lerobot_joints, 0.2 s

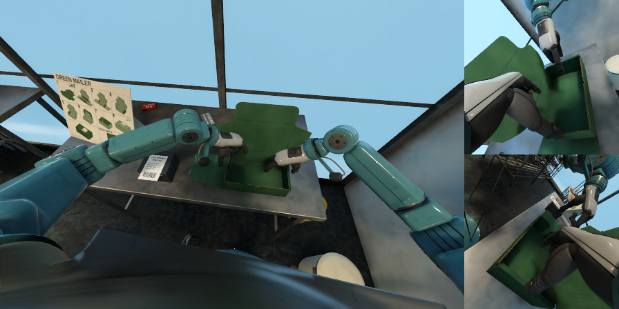R joints 43 34 -48 101 75 -72 -49, 432 -102 107, 12 1 -99, -5 100 1, 51, tips 11 -2 124, 21 96 126, 4 33 71. L joints 49 40 -60 115 51 -60 14, 433 70 141, 3 -9 -100, -62 78 -9, 61, tips 16 5 124, 15 -98 126, 6 -44 74. Torso joints 408. Base. Head 11 53. Camera 111 14 596, 59 11 -80, 19 -98 0
{"right_j1.pos": 43.2, "right_j2.pos": 34.4, "right_j3.pos": -48.3, "right_j4.pos": 100.6, "right_j5.pos": 74.8, "right_j6.pos": -72.1, "right_j7.pos": -49.4, "right_grip.pos": 53, "right_thumb_x.pos": 10.7, "right_thumb_y.pos": -1.6, "right_thumb_z.pos": 124.4, "right_index_x.pos": 21.1, "right_index_y.pos": 96.0, "right_index_z.pos": 126.0, "right_middle_x.pos": 3.7, "right_middle_y.pos": 33.0, "right_middle_z.pos": 70.8, "left_j1.pos": 49.2, "left_j2.pos": 39.7, "left_j3.pos": -60.5, "left_j4.pos": 115.3, "left_j5.pos": 51.5, "left_j6.pos": -60.1, "left_j7.pos": 14.3, "left_grip.pos": 64, "left_thumb_x.pos": 15.6, "left_thumb_y.pos": 5.3, "left_thumb_z.pos": 124.5, "left_index_x.pos": 14.9, "left_index_y.pos": -98.4, "left_index_z.pos": 125.6, "left_middle_x.pos": 6.2, "left_middle_y.pos": -43.6, "left_middle_z.pos": 74.4, "t1.pos": 407.6, "forward.pos": 0.0, "left.pos": 0.0, "turn_left.pos": 0.0, "pan.pos": 10.9, "tilt.pos": 53.1}

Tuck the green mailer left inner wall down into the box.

{"right_j1.pos": 45.2, "right_j2.pos": 28.8, "right_j3.pos": -50.1, "right_j4.pos": 93.6, "right_j5.pos": 74.9, "right_j6.pos": -72.3, "right_j7.pos": -51.1, "right_grip.pos": 54, "right_thumb_x.pos": 10.3, "right_thumb_y.pos": -1.9, "right_thumb_z.pos": 124.2, "right_index_x.pos": 21.0, "right_index_y.pos": 96.0, "right_index_z.pos": 126.0, "right_middle_x.pos": 3.8, "right_middle_y.pos": 33.4, "right_middle_z.pos": 70.4, "left_j1.pos": 43.3, "left_j2.pos": 47.3, "left_j3.pos": -56.4, "left_j4.pos": 123.4, "left_j5.pos": 42.9, "left_j6.pos": -62.0, "left_j7.pos": 32.7, "left_grip.pos": 64, "left_thumb_x.pos": 16.0, "left_thumb_y.pos": 5.5, "left_thumb_z.pos": 124.3, "left_index_x.pos": 14.7, "left_index_y.pos": -98.8, "left_index_z.pos": 125.9, "left_middle_x.pos": 6.2, "left_middle_y.pos": -43.7, "left_middle_z.pos": 74.4, "t1.pos": 408.9, "forward.pos": 0.0, "left.pos": 0.0, "turn_left.pos": 0.0, "pan.pos": 10.9, "tilt.pos": 53.1}
